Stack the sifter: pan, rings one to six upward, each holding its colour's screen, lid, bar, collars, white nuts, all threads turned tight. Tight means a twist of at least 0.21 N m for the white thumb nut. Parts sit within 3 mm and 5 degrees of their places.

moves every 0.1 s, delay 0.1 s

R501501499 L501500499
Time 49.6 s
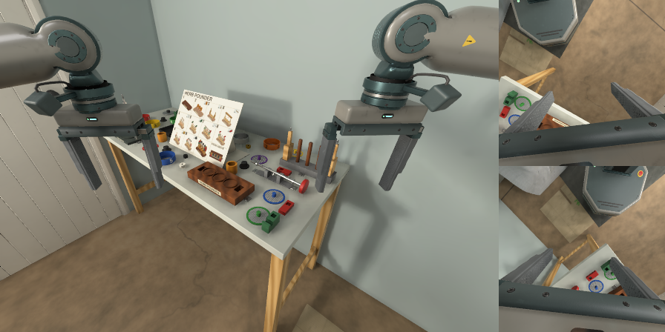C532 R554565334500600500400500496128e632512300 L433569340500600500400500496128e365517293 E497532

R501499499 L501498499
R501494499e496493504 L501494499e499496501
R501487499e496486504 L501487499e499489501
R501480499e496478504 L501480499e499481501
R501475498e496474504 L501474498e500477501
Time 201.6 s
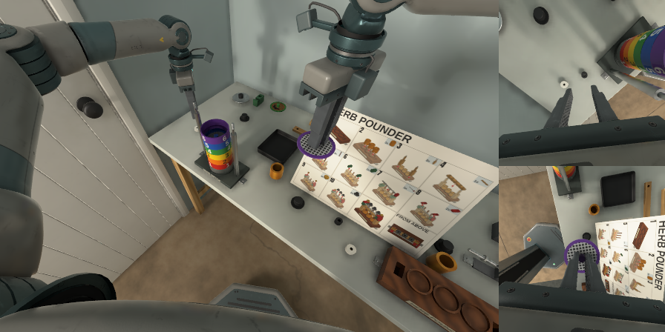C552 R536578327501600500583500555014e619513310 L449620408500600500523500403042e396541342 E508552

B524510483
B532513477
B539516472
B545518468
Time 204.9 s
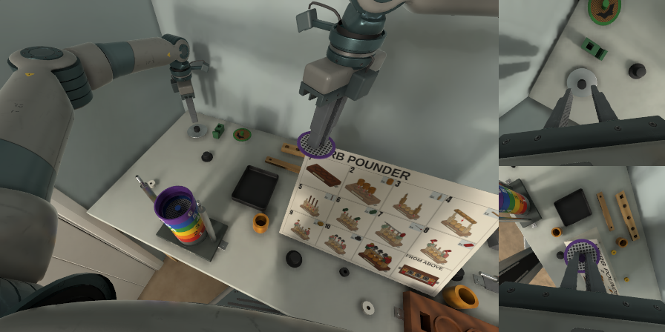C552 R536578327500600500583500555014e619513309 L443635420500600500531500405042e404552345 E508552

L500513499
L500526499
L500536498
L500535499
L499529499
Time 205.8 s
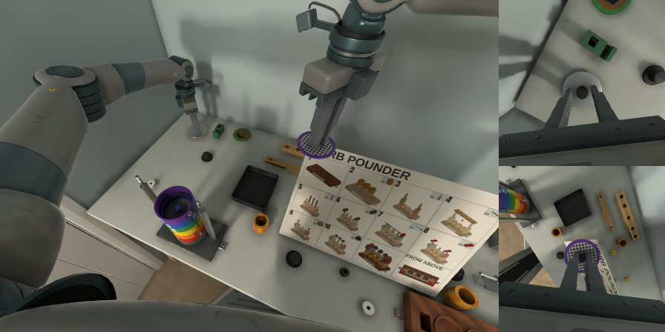C552 R536578327500600500583500555014e619513309 L442652420500600500531500405042e407561345 E508552

L500498498500500500479
hold
hold
hold
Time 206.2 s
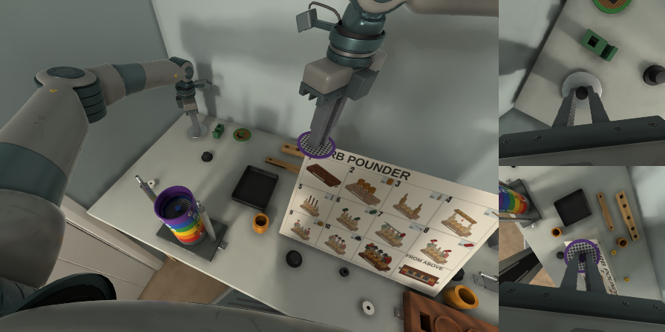C552 R536578327500600500583500555014e619513309 L442652420500600500531500405025e407561345 E508552

hold
L501498499500499500494
hold
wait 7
L500483498
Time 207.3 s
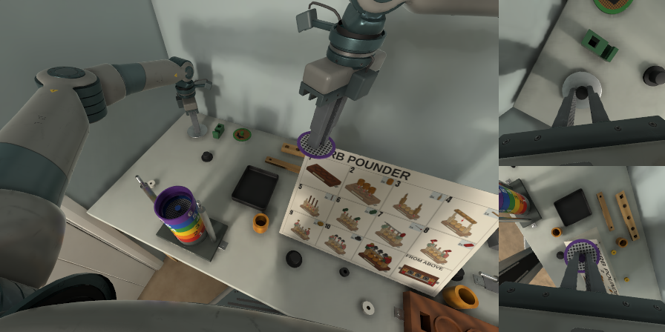C552 R536578327500600500583500555014e619513309 L442652420500600500532500405025e407561346 E508552

L501466497500500501500
L505448495
L511440490
L521441481e494467498
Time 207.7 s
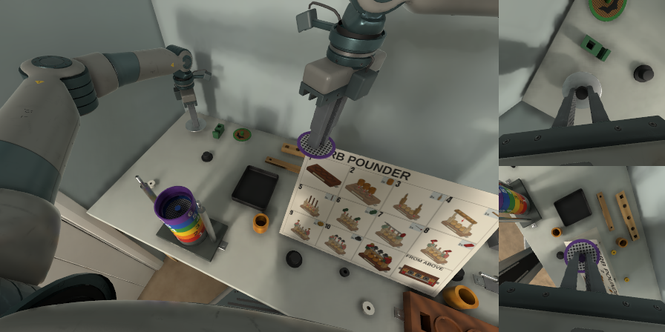C552 R536578327500600500583500555014e619513309 L444638419500600500532500405025e404553345 E508552

L530448472e496467498
L539461464
L545473460
L549487457
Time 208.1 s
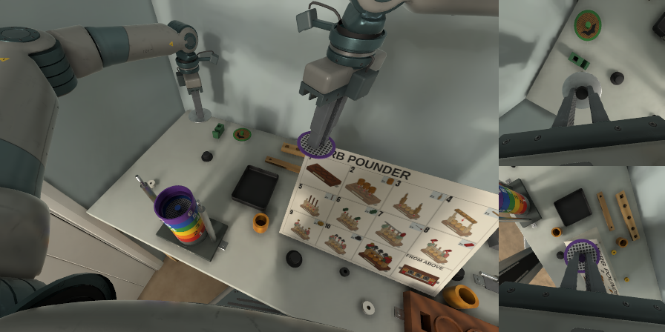C552 R536577327500600500583500555014e619513309 L456622408499600501532501405025e401542344 E508552

L550500456
L549512457
L545518460
L537519467
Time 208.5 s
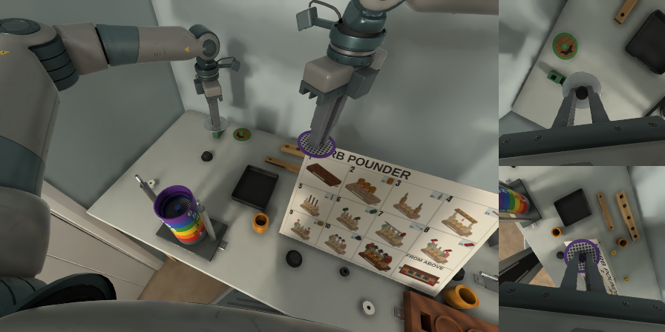C552 R536577327500600500583500555014e619513309 L473624394499600500532501405025e405541345 E508552

L528516474
L516510484
hold
hold
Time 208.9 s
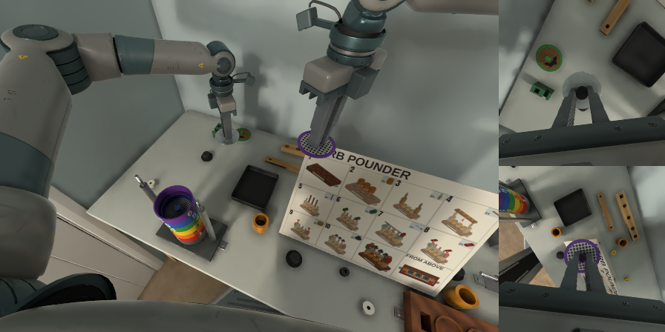C552 R536577327500600500583500555014e619513309 L480629387499600500532500405025e408544346 E508552

hold
hold
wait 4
B499499503
B498496514
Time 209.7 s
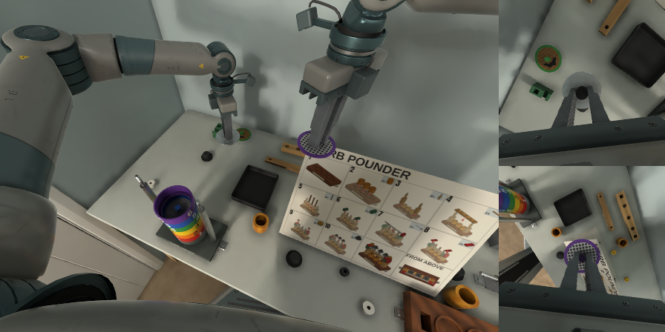C552 R536577327500600500583500555014e619513309 L480629387499600500532500405025e408544346 E508552

L500499499 B496493528
B493489543
B491485555
B490482564
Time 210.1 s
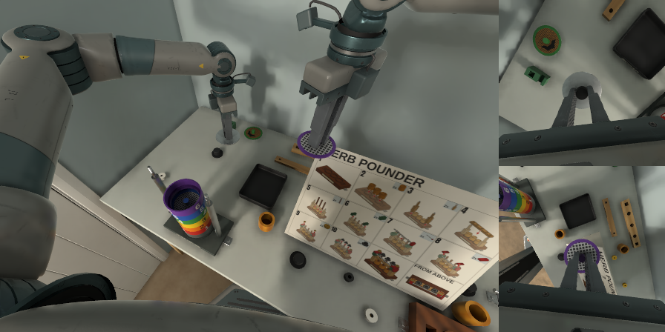C552 R536577327500600499583500555014e619513308 L480629387499600500532500405025e408544346 E508552

B490481570
B490481573
B490481573
B490481570
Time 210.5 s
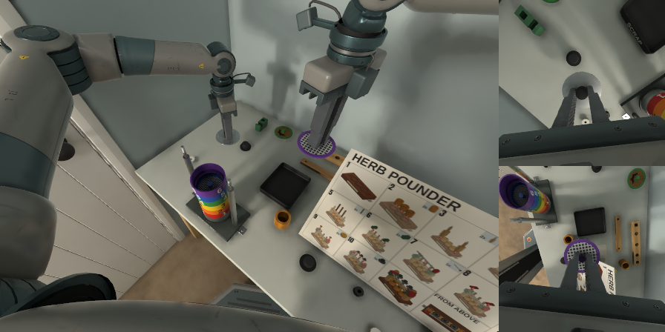C552 R536577327500600500583500555014e619513309 L480629387500600500532500405025e408544346 E508552

B490483563
B492486552
B494490539
B496494526
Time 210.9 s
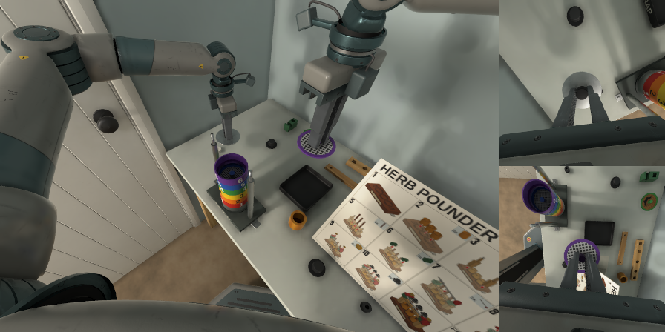C552 R536577327501600500583500555014e619513310 L481629387500600500532500405025e408544347 E508552

hold
hold
hold
hold
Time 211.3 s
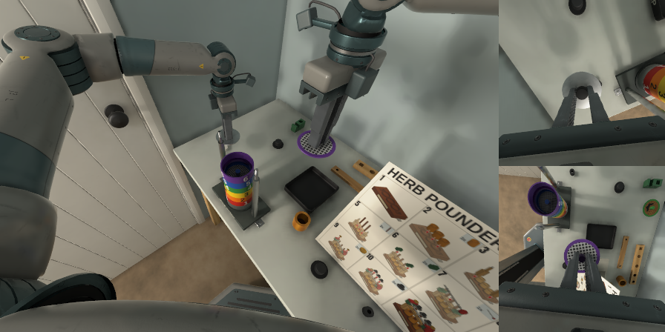C552 R536577327500600500583500555014e619513309 L481629387500600500532500405025e408544346 E508552

hold
R485502501500499500500
R469505504501498501500
R450509507501497500500
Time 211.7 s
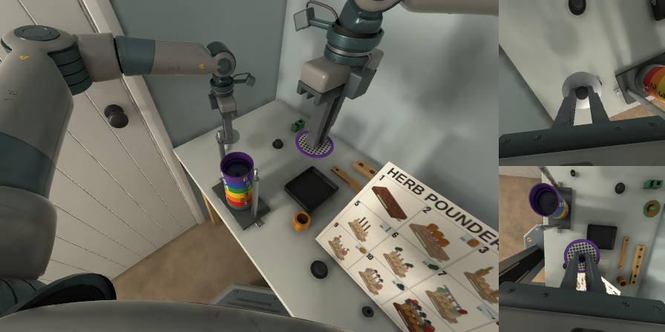C552 R532578328500600500583500556014e614513312 L480629387499600500532500405025e408544347 E508552

R440511509501496500500
R434513509500496500500
R434515509500496501500e438505527
R438519508501496501500
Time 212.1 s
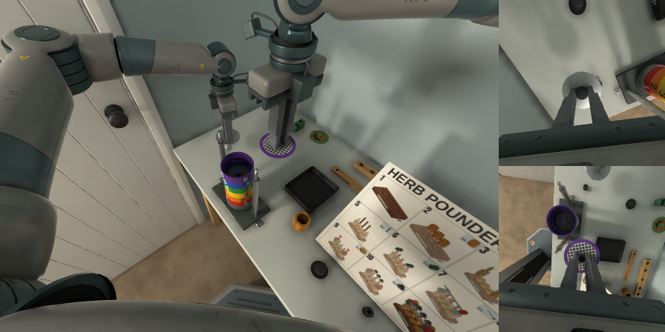C552 R510583331501600499580500560014e594514322 L481629387500600500532500405025e408544346 E508552

R445523507501496501500
R460527505
R475527503501498501500
R489519501
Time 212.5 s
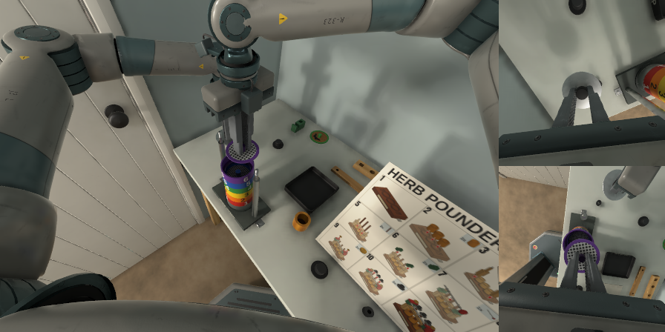C552 R494592334501600500578500563014e579519328 L481629387500600500532500405025e409544346 E508552

hold
hold
hold
hold
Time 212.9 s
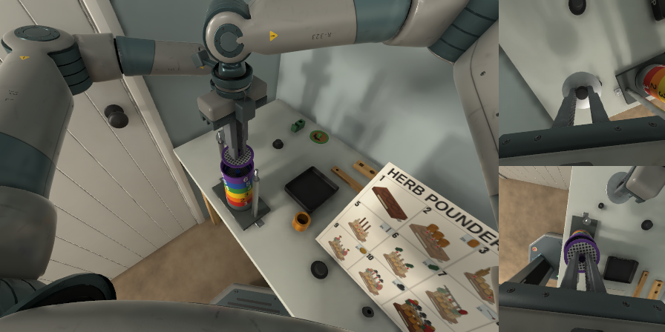C552 R493594334500600500577500563014e577520329 L481629387500600500532500405025e408544346 E508552

R500511498
R499522498
R499528498
R499525499
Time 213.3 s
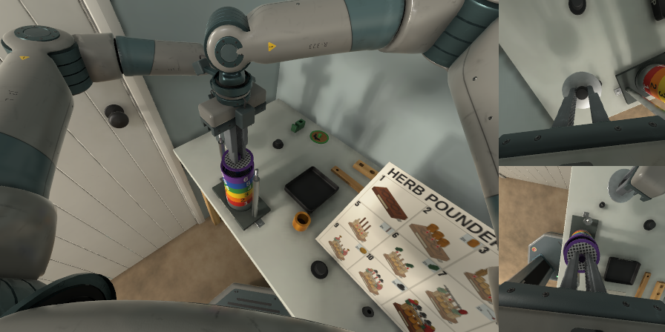C552 R493601334500600500577500563014e577524330 L481629387500600500532500405025e408544346 E508552

R500521498
R501517498
R501513498
R501509499
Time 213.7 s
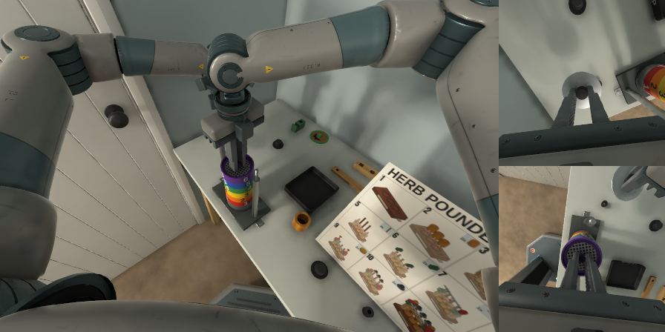C552 R492608334500600500577500563014e576528331 L481629387500600500532500405025e408544346 E508552

R501505499
hold
hold
hold
R501499499500500500514
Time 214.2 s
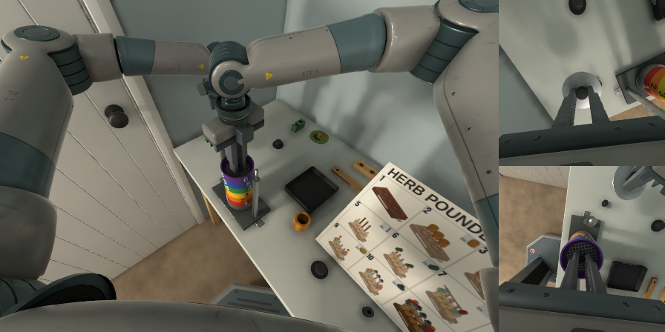C552 R492609334500600500577500563014e576529331 L481629387500600500532500405025e408544346 E508552

hold
hold
hold
R501491498
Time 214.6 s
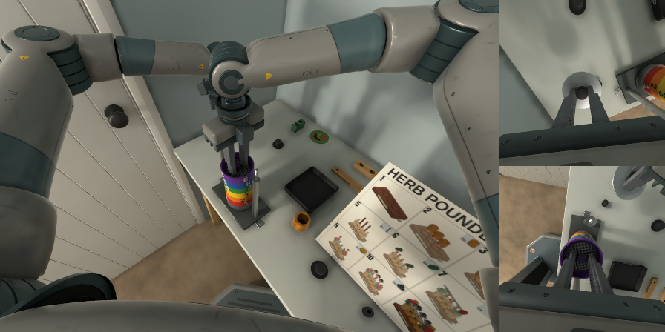C552 R492609334500600500577500563028e576529331 L481629387500600500532500405025e408544346 E508552

R501478498
R508467504
R520464514
R535471523499501500500
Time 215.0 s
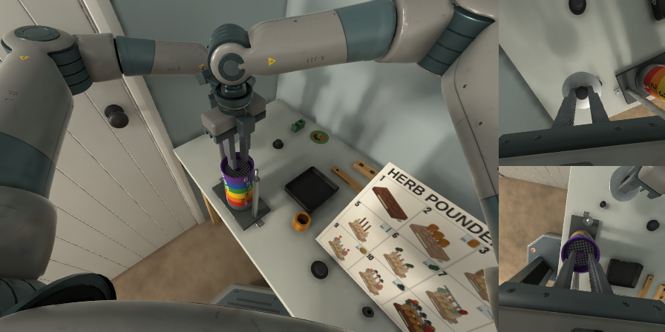C552 R495600336500600501577500563028e579524330 L481629387500600500532500405025e408544346 E508552

R547483529
R554496528500501500514
R558506522
R559514514e548512485 L503493495
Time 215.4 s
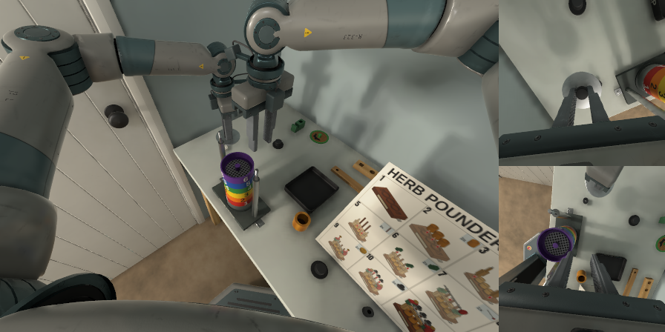C552 R512597345500600500578500563042e595525325 L481629387500600500532500405025e408544346 E508552

R560520507500501499500 L509482489
R559524503 L516468483
R559526501 L521457477
R559527499 L524451474500500500500
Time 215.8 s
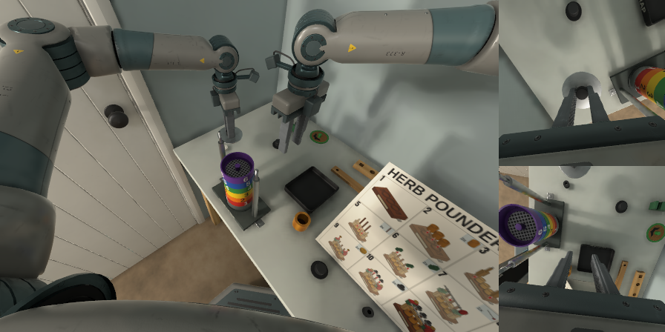C552 R533605348500600500579500562042e613530318 L485620382500600500532500405025e409539346 E508552

R558527499500501500500 L525448472
R558527499e543518472 L524449471
R557527499 L524449469
R557527499 L521453465e513471497
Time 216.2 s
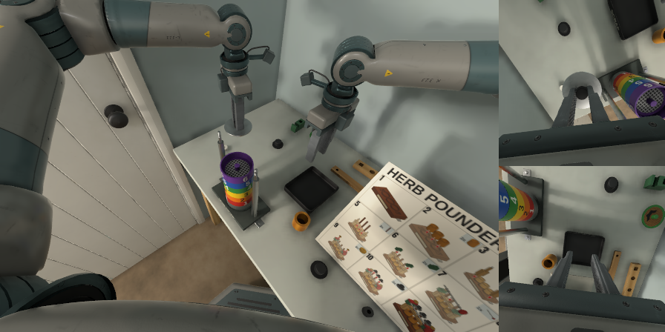C552 R554615348500600500579501561042e628537308 L493602373500600500532501405025e413528346 E508552

R557527499 L517458458e509470495
R558527499 L510468450
R557527499501501499500 L502480444
R556526499 L494491442
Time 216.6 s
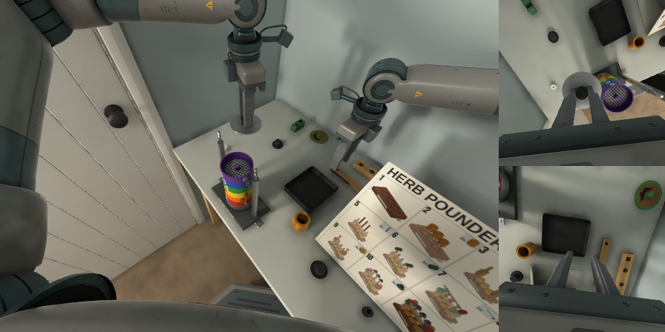C552 R574625348500600500579501561042e641543297 L498590356500600501532501405025e414519344 E508552

R554525500500501499500 L489501443499499500500
R548523500500501500500 L487506448
R539519500e513508482 L488508457
R527512499 L491506470
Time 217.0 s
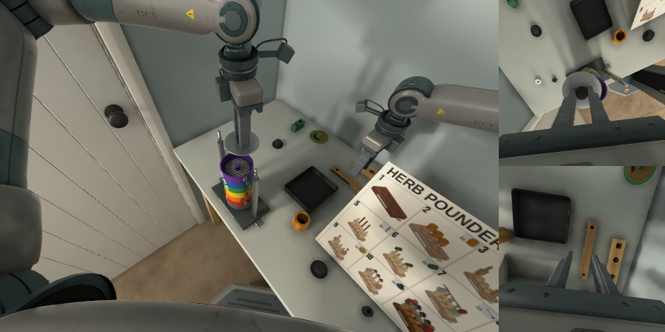C552 R592634348499600500580501560042e649549287 L494592338500600501533501406025e410517342 E508552

R513505499 L495503484
hold
hold
hold
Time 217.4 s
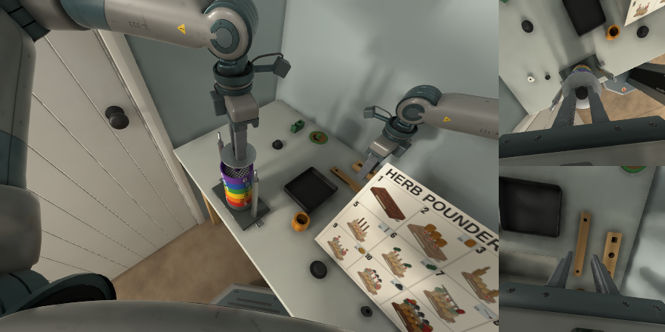C552 R596636348500600500580500560042e650550285 L493594335500600500533500406025e409518342 E508552

hold
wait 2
R498498500 L498499499
hold
hold
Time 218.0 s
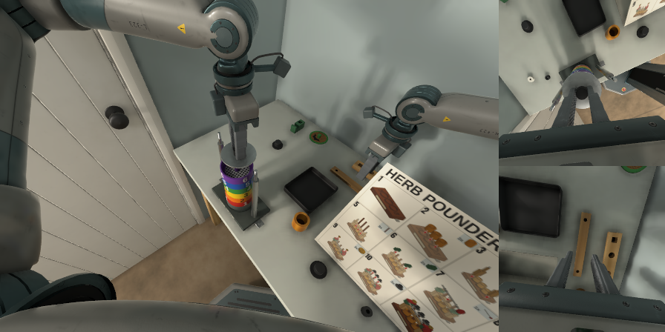C552 R595636348500600500580500560042e650549285 L493593335500600500533500406025e409518342 E508552

R498499499
hold
hold
R498514499 L498511498
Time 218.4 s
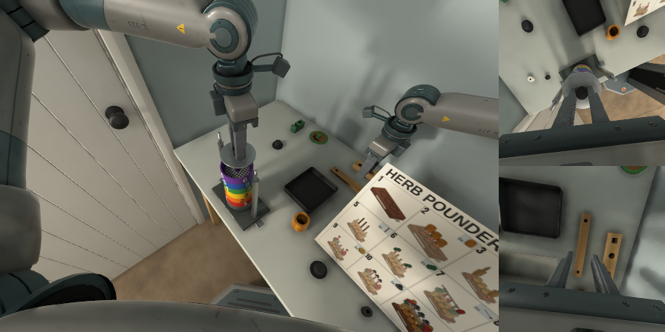C552 R595636348500600500580500560042e650549286 L493593335500600500533500406025e409518342 E508552

R497529500 L497522498
R497541500 L497526498
R498540500 L498522499
R499533499 L499515499
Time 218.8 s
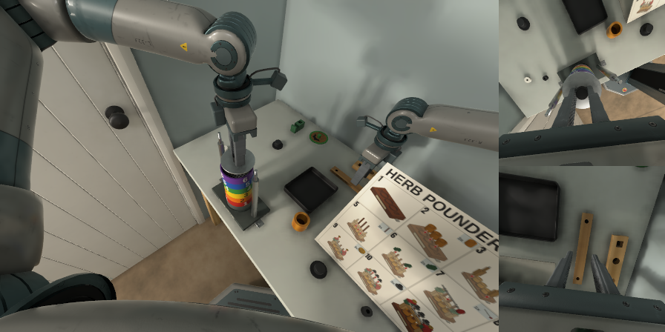C552 R594648348500600499580501560042e648556287 L493601334499600500533500406025e409523343 E508552

R499524499 L499510498
R499513499 L499505498
hold
L499502499
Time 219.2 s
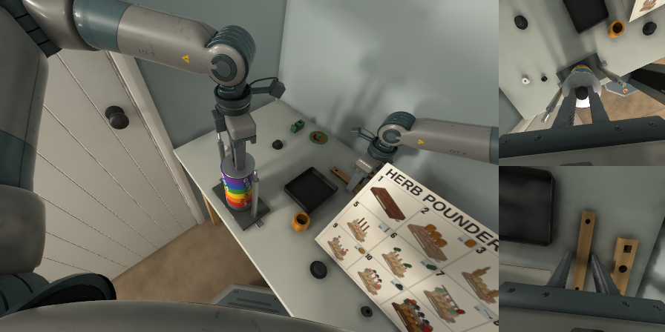C552 R594655349500600500580500560042e648559288 L493604334500600500533500406025e409524344 E508552

R500499499500500500479
hold
hold
hold
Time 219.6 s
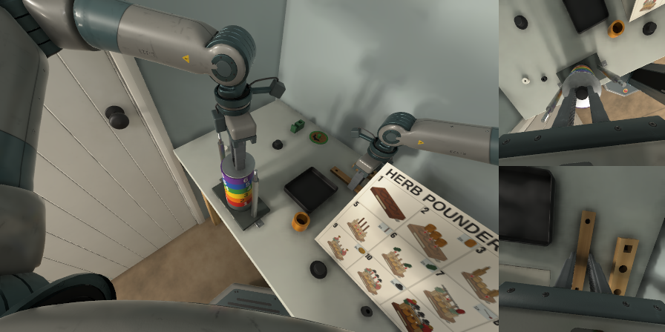C552 R595655349500600500580500560025e648559288 L493604334500600500533500406025e409524344 E508552

hold
R499499499500500500494
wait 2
L499500499
L499497499
L498497499
L497497499
L496498499
hold
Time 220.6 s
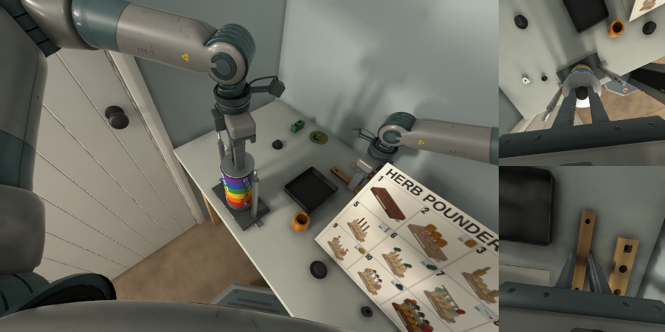C552 R594655348500600500580501560025e648559288 L492603334500600500533500406025e409524344 E508552

L498500499
L499502499
L499503499
L499503499
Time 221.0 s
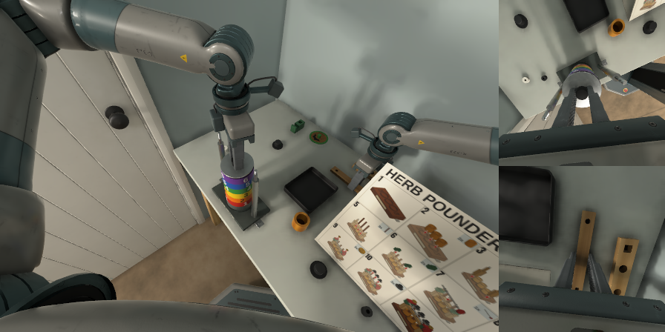C552 R594655348500600500580500560025e648559288 L492604334499600500533500406025e409525344 E508552

hold
hold
hold
L499500499500500499514
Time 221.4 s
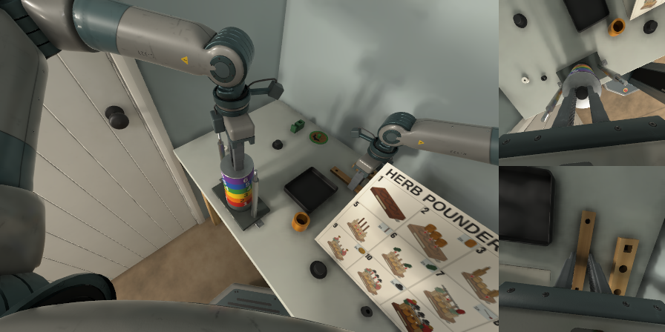C552 R594655348500600500580500560025e648559288 L492604334499600500533500406025e409525344 E508552

hold
hold
L499499499
R499496500 L499497499
R499484500500500499500 L499485499
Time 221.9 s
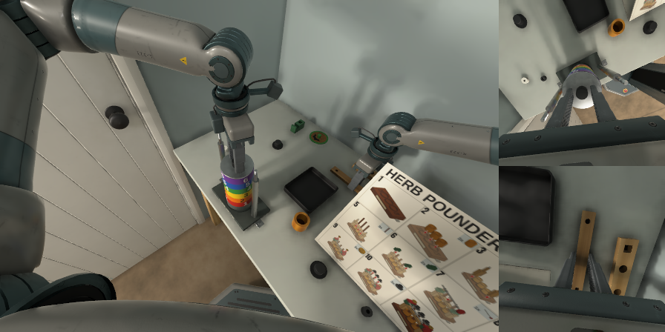C552 R594655348500600500580500560025e648559288 L492604334500600500533500406039e408525344 E508552

R499468500e501483500 L499472502e497484495
R498452499e502475499 L501467516501500499500e498482494
R495441499e502472500 L504471533
R485439502e496472506 L506482549e502496500
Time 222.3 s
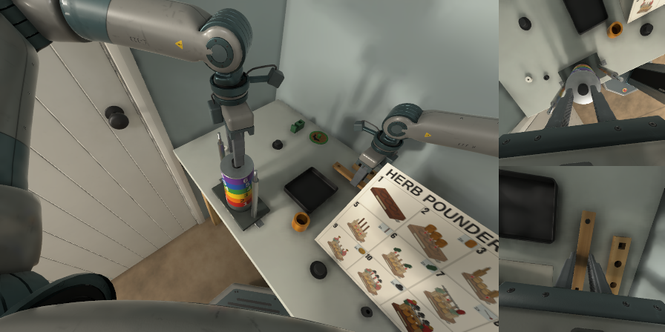C552 R594644349500600500580500560025e649552287 L492596337501600500533500406039e407520342 E508552

R474441505 L507494556e511509506
R465445507 L506511557e513518509
R461446507 L506525553e515523511
R459447507 L505537546
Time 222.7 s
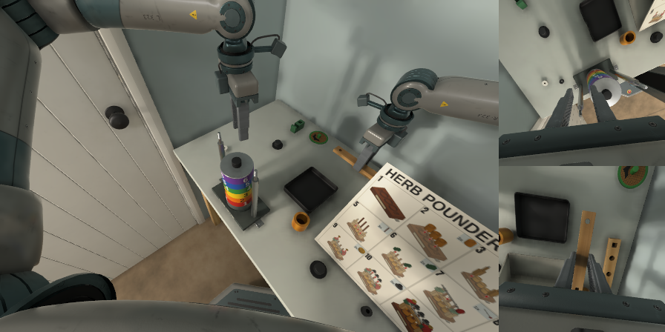C552 R585623351500600500580500560025e644542292 L495595357501600500533499406039e411524344 E508552

R458447507 L505544540
R458448507 L504548536
R458448507 L504551534
R458449507 L504551532
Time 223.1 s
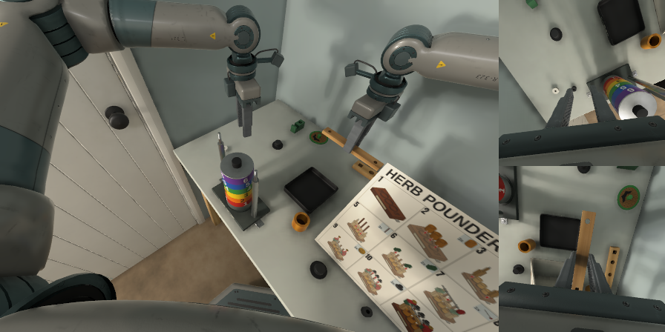C552 R571605353501600500580500560025e636532301 L497610372501600500533499406039e416535348 E508552

R458449507e467469522 L504548529
R457450506 L504541524
R455452504 L503532518
R451457500 L501519510
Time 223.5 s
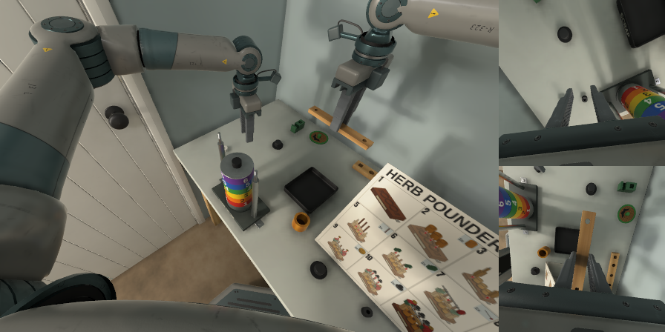C552 R556587356501600500580500560025e624521308 L499626382501600500533499406039e421544350 E508552

R446463495 L500508504
R442472488501499500500
R440480483
R439489478
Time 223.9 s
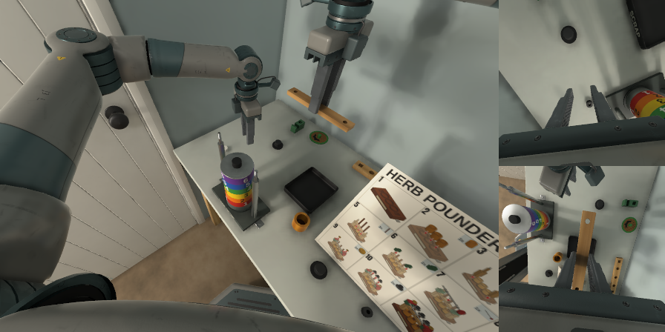C552 R537575354501600500580499560025e609513315 L499630384501600500533500406039e421546350 E508552

R439495476e457488516
R440501474e456490515
R441505474e455493515
R446514475e458501515
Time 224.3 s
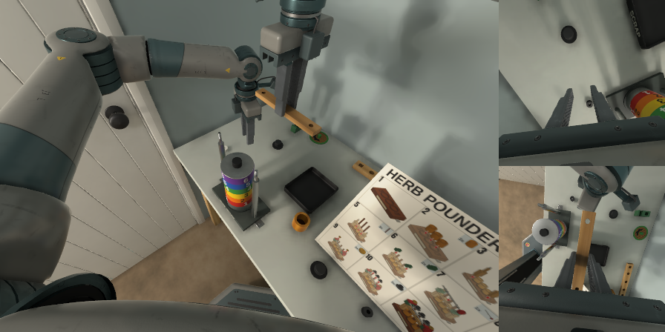C552 R516573346501600500580499561025e594508320 L499630384501600500533500406039e422546350 E508552

R453523479e463508515
R468530485e474514513
R482529491
R494520496
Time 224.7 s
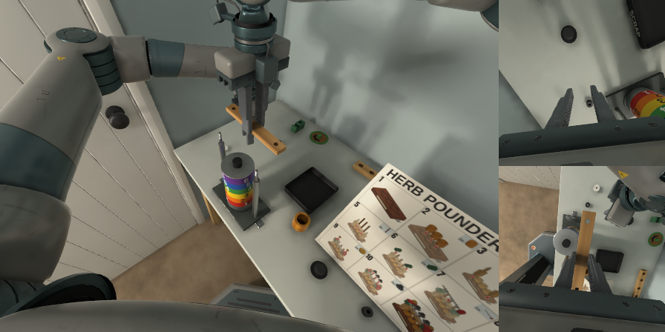C552 R501582340501600500579499561025e583511325 L499630384501600500533500406039e422546350 E508552

hold
hold
R500499498
hold
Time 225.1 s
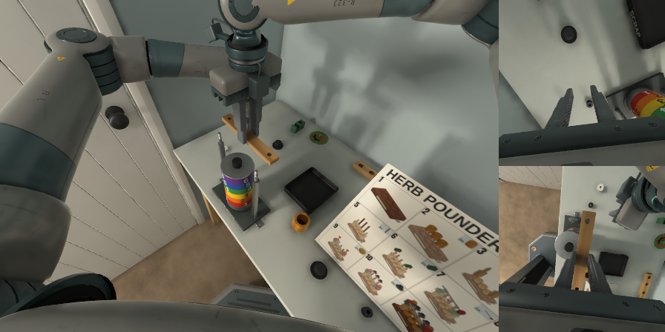C552 R499586339501600500579499561025e582513325 L499630384501600500533500406039e422546350 E508552

hold
hold
R502499499 L501499499
L502499499
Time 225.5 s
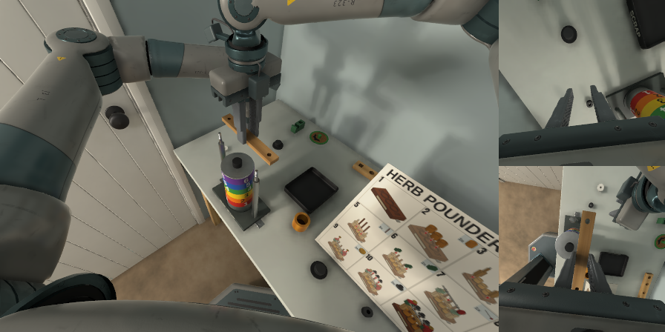C552 R499586339501600500579499561025e583513325 L499630384501600500533500406039e422546350 E508552

R502499499
hold
hold
hold
R493499493
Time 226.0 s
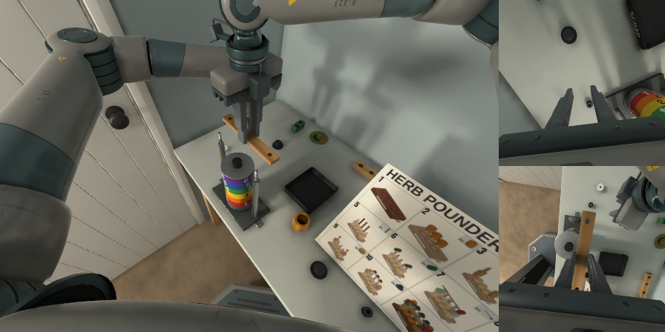C552 R500586339501600500579499561025e583513325 L499630384501600500533500406039e422546350 E508552

R486500488
R480502484500501500500
R480505484
R486507488
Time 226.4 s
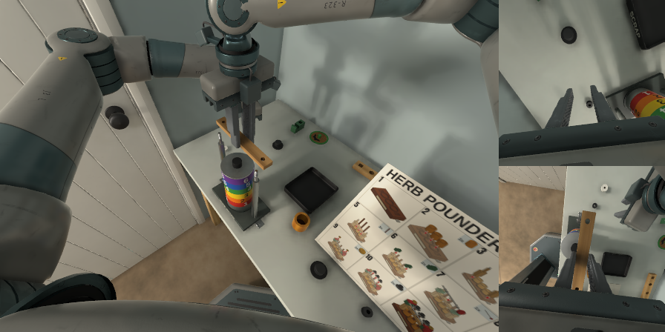C552 R494587335501600500580499560025e577512326 L499630384501600500533500406039e422546350 E508552

R494508493
R500507497
R501506499
R501506499
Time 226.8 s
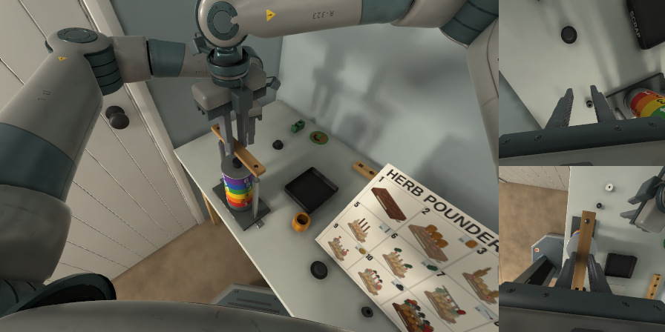C552 R492590334501600500580499560025e576514327 L499630384501600500533500406039e422546350 E508552

R500506499
R501505498
hold
hold
